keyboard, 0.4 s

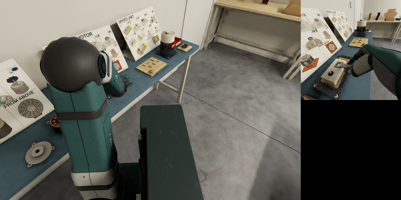R -183 559 633, -52 73 45, 63 -3 77, 4, tips 16 32 124, 16 58 125, 7 45 63. Base. Head -92 48. Camera 641, 0 74 67, 100 0 0

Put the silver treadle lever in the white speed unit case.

> x4 B 44 0 -0.1
